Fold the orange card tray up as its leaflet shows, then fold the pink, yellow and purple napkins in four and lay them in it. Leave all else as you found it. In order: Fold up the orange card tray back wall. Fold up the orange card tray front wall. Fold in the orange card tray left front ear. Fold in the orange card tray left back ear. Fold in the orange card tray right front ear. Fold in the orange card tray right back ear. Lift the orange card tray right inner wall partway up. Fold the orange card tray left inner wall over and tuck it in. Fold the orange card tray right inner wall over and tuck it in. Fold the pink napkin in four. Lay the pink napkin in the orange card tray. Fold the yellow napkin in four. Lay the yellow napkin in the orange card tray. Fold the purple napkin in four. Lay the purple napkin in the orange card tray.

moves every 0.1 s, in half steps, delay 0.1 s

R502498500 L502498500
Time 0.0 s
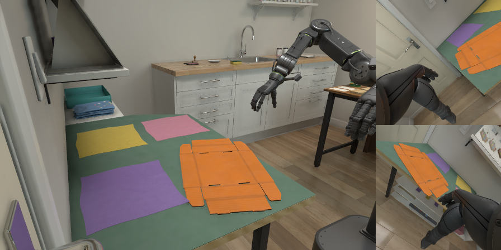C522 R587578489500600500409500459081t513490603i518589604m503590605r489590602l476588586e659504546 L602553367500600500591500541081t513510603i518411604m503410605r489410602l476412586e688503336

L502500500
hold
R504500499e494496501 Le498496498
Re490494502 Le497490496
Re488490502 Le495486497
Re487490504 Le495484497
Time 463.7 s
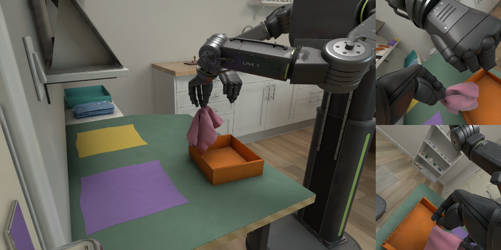C522 R542557440501600500534499406000t507535600i516536603m505537559r492534553l482533547e544525533 L517557433500600502534502406000t513470604i518461605m506460605r489462602l477460592e589520379

Rt501490502i500502501
Rt502490501i499499500
Rt502506498i500486494m500500499r500500498l500501499
Rt503522493i503473485m500500497l501500498
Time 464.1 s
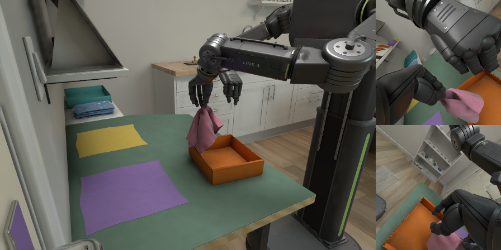C522 R542557440501600500534499406011t509518603i518546606m505537562r492534556l482533550e544525533 L517557433500600502534502406000t513470604i518461605m506460605r489462602l477460592e589520379

Rt504529489i503471481r500500497l501500498
Rt503522491i503484489m500500497l501500498
Rt504510497i503493496m500500497r500500498l501500498
Rt502493504i499511508r500500498l500500498
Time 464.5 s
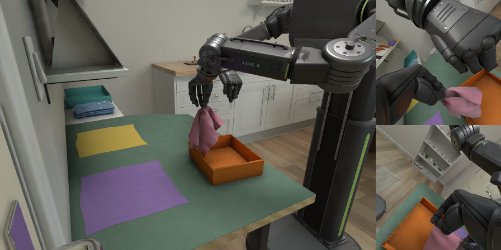C522 R542557440501600500534499406000t510538597i519520593m505537559r492534553l483533548e544525533 L517557433500600502534502406000t513470604i518461605m506460605r489462602l477460592e589520379

Rt501487506i498518510m500500497r500500498l500500498
Rt501490506i499520510m500499505r500500504l499500504
Rt502487505l500500504
Rt502488503
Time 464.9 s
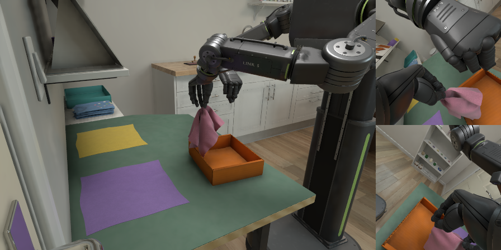C522 R542557440501600500534499406000t508532601i517531601m505537557r492534552l482533546e544525533 L517557433500600502534502406000t513470604i518461605m506460605r489462602l477460592e589520379

Rt502493501
Rt501498500
Rt501502500i499500500
Rt501505500
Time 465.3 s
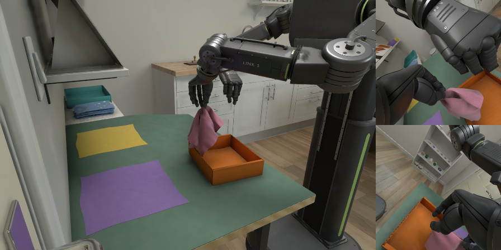C522 R542557440501600500534499406005t510522604i516543606m505536562r492534556l482533550e544525533 L517557433500600502534502406000t513470604i518461605m506460605r489462602l477460592e589520379

Rt501505501
Rt501505501
Rt501505501i499499500
Rt501506500
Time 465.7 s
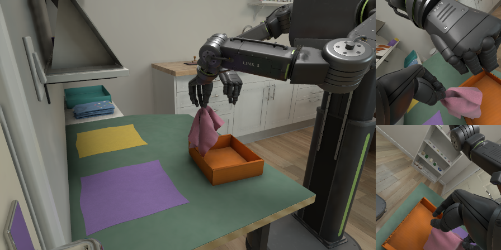C522 R542557440501600500534499406000t511527605i515543605m505536562r492534556l482533550e544525533 L517557433500600502534502406000t513470604i518461605m506460605r489462602l477460592e589520379

Rt501507500
Rt501507499
Rt502512496i502490496m500500499r500500499
Rt503523489i504478489m500500498r500500497l500500498
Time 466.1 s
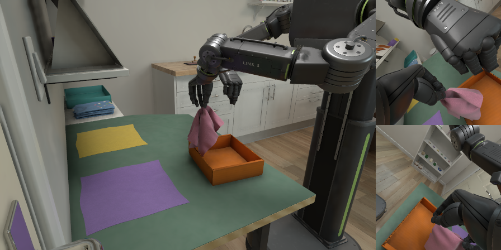C522 R542557440501600500534499406000t512533605i514543605m505536562r492534556l482533550e544525533 L517557433500600502534502406000t513470604i518461605m506460605r489462602l477460592e589520379

Rt502517493i503482492m500500497l501500498
Rt501507497i500492497m500500497
Rt502503499i501497499r500500498l500500499
Rt502495501i500508502m500500505r500499501l500500499
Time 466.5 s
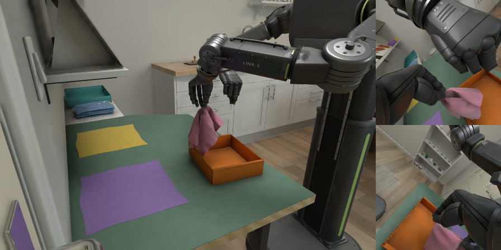C522 R542557440501600500534499406000t510535604i514541605m505536559r492534553l483533548e544525533 L517557433500600502534502406000t513470604i518461605m506460605r489462602l477460592e589520379

Rt500479503i499522504m499503524r500496514l502497506
Rt499470502i500538502m498529543r497515542l501502528
Rt501464499i503539499m499549540r496545548l497525542
Rt502471496i502530496r497554534l490553532
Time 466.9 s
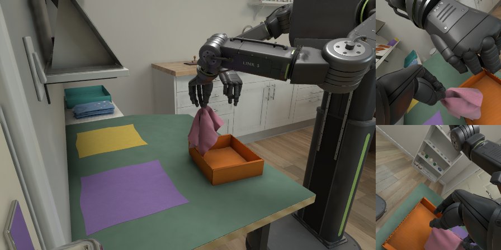C522 R542557440501600500534499406019t511518607i514559608m504539583r492530569l486530556e544525533 L517557433500600502534502406000t513470604i518461605m506460605r489462602l477460592e589520379

Ri502516496m500526505r499541511l491551513
Ri502508497m500513499r501517500l499532498
Rt500497499i501503499r501510498l501512495
R504500501499500506500t500504501i501497500m500496499r501499499l502499500 L502492500
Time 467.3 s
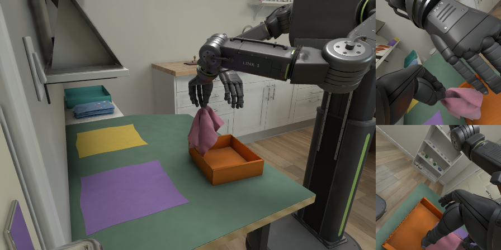C522 R542557440501600500534499406081t513490603i517587605m504584606r489583603l475582589e544525533 L517557433500600502534502406000t513470604i518461605m506460605r489462602l477460592e589520379

R510500500495502519500i500496501m500495500 L502480500
R516500501489502530500t500506501i500496500m500495500 L502466502e493474493
R520500501486502539500t500506500i500500499m500498500r500497500 L504458501e492464489
R520498501485502541500t500504500 L504456501
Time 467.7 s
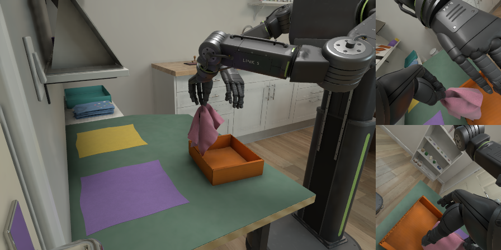C522 R543557440492600497533500406075t513494604i517580607m504583605r490583602l478579590e545526535 L517554433500600502534502406000t513470604i518461605m506460605r489462602l477460592e589518378

R516496497486500539500i500503498l499503499 L504460501
R511494496486500539500t500505501i500504499m500498500 L504464499
R509494494486500537500t500500501i500507498m500499500 L504466501e495478495
R507494493486500537500t500499500i500503498 L506466501e495474493
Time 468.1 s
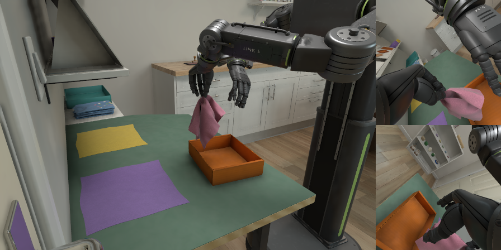C522 R544557439468594489532500405069t513498604i517580607m504581605r490581602l477581590e547527538 L517548433500600502534502406000t513470604i518461605m506460605r489462602l477460592e588513377

R507494495488500537500 L506466501e495472493
R507494495488500537500 L506466501e495474495
R507494493488500537500 L507466503e495476497
R507496495489500532500i501503498 L505470503
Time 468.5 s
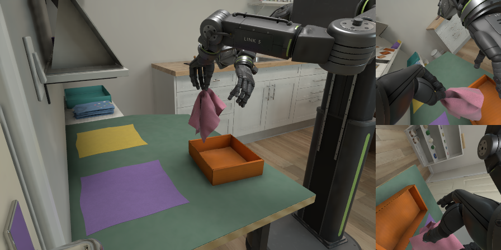C522 R544555438448584483532500405070t513498605i517580607m504580605r490581602l477582589e549530539 L517542433500600502534502406000t513470604i518461605m506460605r489462602l477460592e588509375

R506496497492500522500t500502500i501506498 L504482501
R504498499496500511500t500509501i500503499m500498500
Rt500517501i500499500m500496500
Rt500498500i500504499m500501500 L502498500
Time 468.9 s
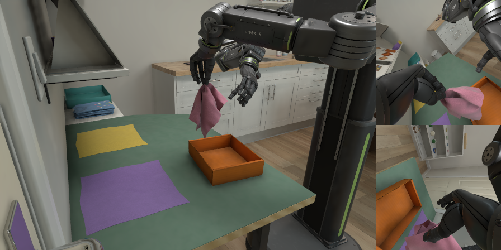C522 R545554437437574479532500405068t513500605i518580607m504580605r490581602l477582589e551533540 L518538434500600502534502406000t513470604i518461605m506460605r489462602l477460592e587506375

Ri500505498
hold
Ri500503498
hold
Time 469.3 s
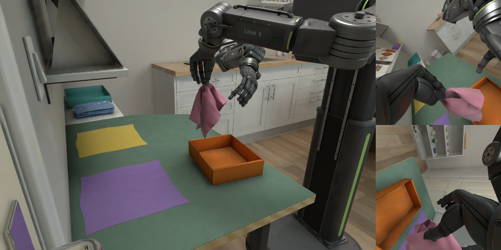C522 R545555437437574479532500405069t513499605i517581607m504581605r490581602l477582589e551533540 L518538434500600502534502406000t513470604i518461605m506460605r489462602l477460592e587506374

R502498500
hold
hold
hold
hold
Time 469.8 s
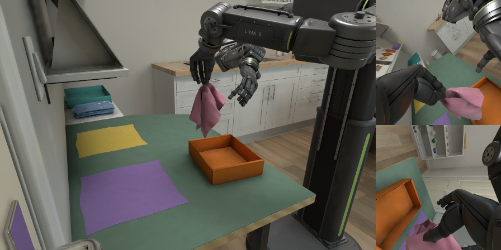C522 R545555437437574479532500405070t513498605i517580607m504581605r490581602l477582589e551533539 L518538434500600502534502406000t513470604i518461605m506460605r489462602l477460592e587506374

hold
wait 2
R502504500497500507500t500504499i500502498m500494500r500495500l500495502
R502510500496500513500t500510499i500496498m500488500r500490500l500490503
R502518498492500524500t500511500m500488500r500489500l500490502
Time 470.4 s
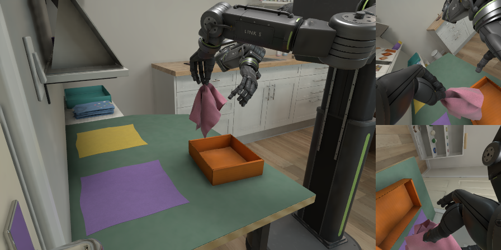C522 R544555437436574478532500405068t513499605i517580607m504580605r490580602l477581589e551533540 L518538434500600502534502406000t513470604i518461605m506460605r489462602l477460592e587506374

R502522498489500530500t500513500m500488500r500489500l500493501
R501524496488500535500t500505500i501494499m500495500r500495500l500495500
R501526496488500537500t500504500i500489500m500495500r500495500l500495500
R501526496488500537500t500503500i500489500r500496500
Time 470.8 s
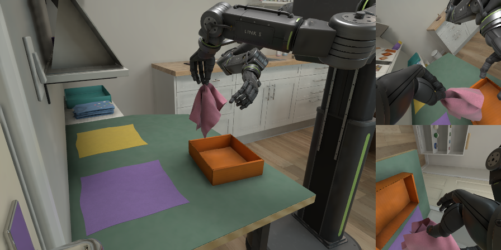C522 R544558436425562475532500405045t513512604i517575605m504566605r490567602l477570592e556538541 L518538434500600502534502406000t513470604i518461605m506460605r489462602l477460592e587506374

R501528496486500537500t500504500i500499500
R502528498486500537500t501515498i500496500m500495499l500499500
R502528498486500539500t500499500i500499500m499500500
R501528496488500538500t501509498i500491499m500497499
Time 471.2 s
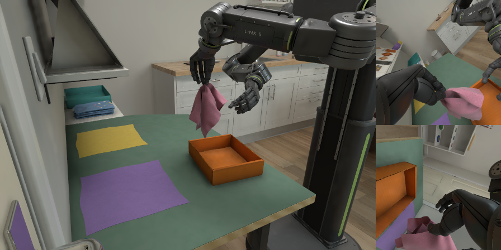C522 R543562435414542471532500405035t513517604i518567605m504563605r490564602l477566592e563545543 L518538434500600502534502406000t513470604i518461605m506460605r489462602l477460592e587506375

R501528496488500537500t499494501i500499500m500502501e543532503
R501524496489500532500
R502518498492498524500
R502510500496500515500
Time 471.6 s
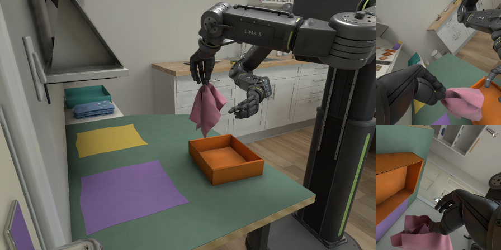C522 R543566434407521469532500405032t513518604i517562605m504562605r490564602l477566592e571551544 L518538434500600502534502406000t513470604i518461605m506460605r489462602l477460592e587506375

Rt500499500
hold
hold
hold
Rt500499500i500501500m500500499
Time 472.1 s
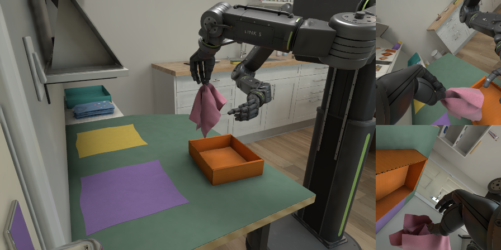C522 R543567434406514469532500405035t512515605i517563605m504563606r490564602l477566592e574552544 L518538434500600502534502406000t513470604i518461605m506460605r489462602l477460592e587506375

Rt500494501i499508501m500492496r500495498l500499500
Rt500485501i497517501m500481483r500483489l502486497
Rt500478499i496521499m501475467r502470469l505471484
Rt500480498i496518498m502482463r502475462l505470469
Rm501492477r502488468l505481464
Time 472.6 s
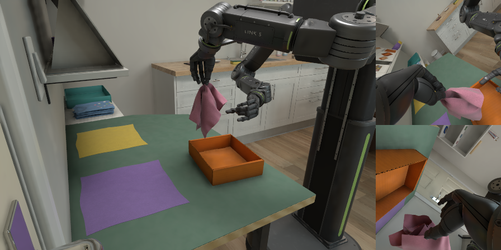C522 R543567434406514469532500405050t512499605i514582606m504540581r491539583l479543583e573552544 L518538434500600502534502406000t513470604i518461605m506460605r489462602l477460592e587506375

Rm500499489l501495475
Rm500500496l500499490
Rt501499500r500500498
Rr500501497l500500497
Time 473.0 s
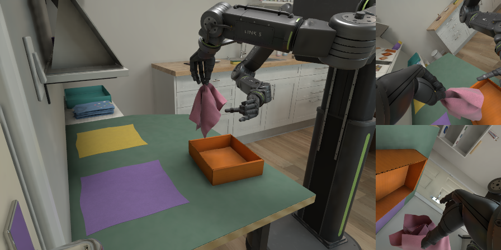C522 R543567434406514469532500405060t512490603i513588604m505537563r492533559l482532553e573552544 L518538434500600502534502406000t513470604i518461605m506460605r489462602l477460592e587506375

R502498500t500505501i500494501l500501497
R502498498500506500500t500511501i500489501
R501498496500510498500t500511501i500488501r500500499
R501498496500512498500t500513500i500492499
R501496496500512498500t500512500i500492499
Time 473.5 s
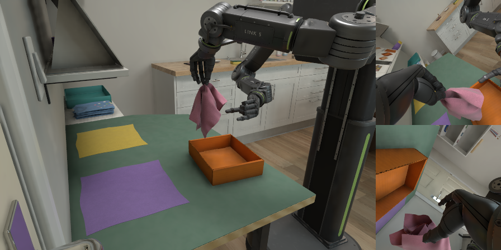C522 R542567434405514471529500404045t513499605i513577606m505537563r492534556l482533550e574553543 L518538434500600502534502406000t513470604i518461605m506460605r489462602l477460592e587506375

R502496498502512498500t500512500i500490500
R502496498501512496500t500512500i500488500
R502496498499512496500t500510500i500488500
R499496496500512498500t500509500i500494500
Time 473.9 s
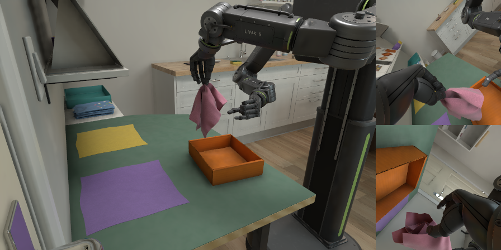C522 R542567433404516478522500403026t513512605i513566606m505537563r492534556l482533550e575555540 L518538434500600502534502406000t513470604i518461605m506460605r489462602l477460592e587506375

R499496496500512498500t500507500i500494500
R501496496502512498500t500505499i501491498m500500499
R502498498502512498500t499500500i500497500m500501500
R502498498500512498500t500504499i500495499m500501500
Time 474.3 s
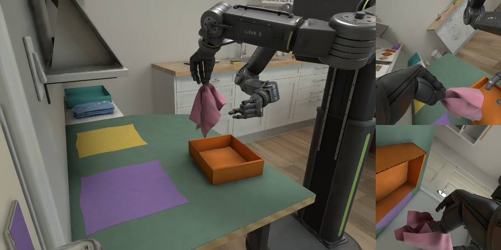C522 R542566433403518485515500401012t513522604i513556605m505536562r492534556l482533550e577557537 L518538434500600502534502406000t513470604i518461605m506460605r489462602l477460592e587506375

R500498498500512498500t501514496i501488496m500500498r500500498l500500498
R499496496500514498500t500501500i499502500m500499500r499500500l501500500
R501496496502512498500t500497501l500500501
R499496496502510498500r500500501l500500501
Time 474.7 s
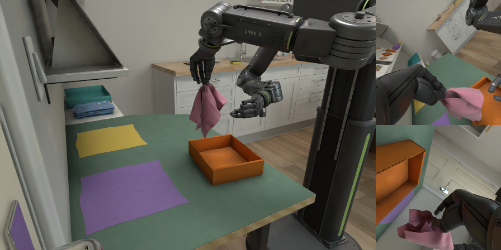C522 R542566433402519492508500400000t513530602i514547603m505537561r492534554l482533549e579558533 L518538434500600502534502406000t513470604i518461605m506460605r489462602l477460592e587506375

R496498499500506498500m500500501
R492498499
R490498500t500499500
R488498500
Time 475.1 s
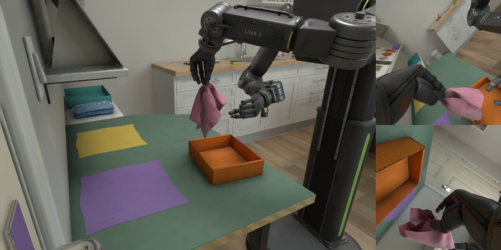C522 R541566432402521497504500400010t513523604i512556605m505536562r492534555l482533550e579559531 L518538434500600502534502406000t513470604i518461605m506460605r489462602l477460592e587506375

R488498500
R488500500
R490500500
R488500500
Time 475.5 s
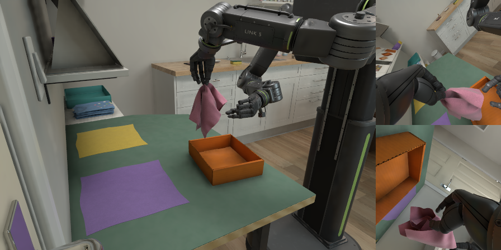C522 R538566432402520497503500400011t513523604i512556605m505536563r492534555l482533550e578559531 L518538434500600502534502406000t513470604i518461605m506460605r489462602l477460592e587506375

R482500499
R476500500
R472502501
R470502501
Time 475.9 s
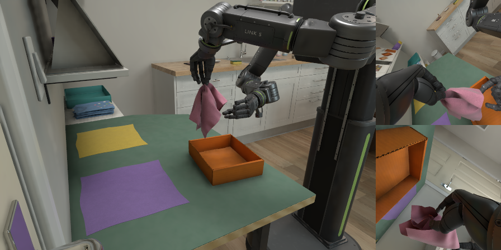C522 R535566432402521497503500400011t513522604i512556605m505536563r492534555l482533550e577558531 L518538434500600502534502406000t513470604i518461605m506460605r489462602l477460592e587506375

R470502501
R472500501
R472502501
R478500500
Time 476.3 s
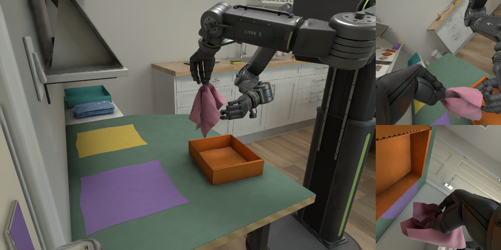C522 R530567432402521497503500400011t513522604i512556605m505536563r492534555l482533550e575557531 L518538434500600502534502406000t513470604i518461605m506460605r489462602l477460592e587506375

R486500500
hold
hold
hold
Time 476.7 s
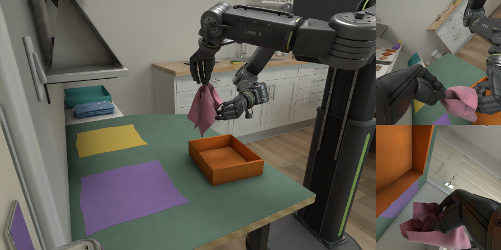C522 R526567432402521497503500400011t513522604i512556605m505536563r492534555l482533550e574556531 L518538434500600502534502406000t513470604i518461605m506460605r489462602l477460592e587506375

hold
hold
hold
hold
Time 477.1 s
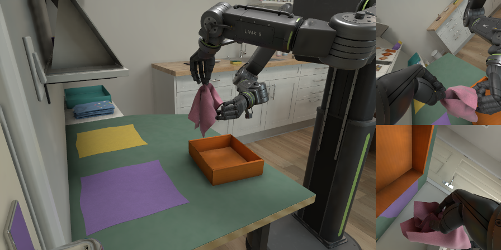C522 R526567432402521497503500400011t513522604i512556605m505536563r492534555l482533550e574556531 L518538434500600502534502406000t513470604i518461605m506460605r489462602l477460592e587506375

hold
R502498500t500503500i500498500
R500498500t500505500i501496500
R498498500
R498500500t500504500i501496500
R498500500t500504500i500496500
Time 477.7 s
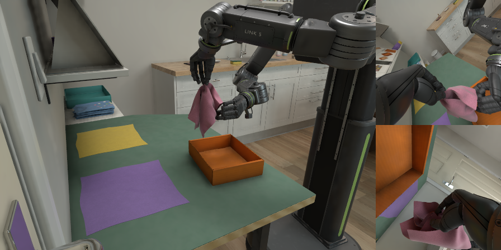C522 R526567432402521497503500400006t513526604i513553605m505536563r492534555l482533550e573556531 L518538434500600502534502406000t513470604i518461605m506460605r489462602l477460592e587506375

Rt500504500i500496500
Rt500504500i500496500
Rt500504500i500496500
Rt499504500i500496500
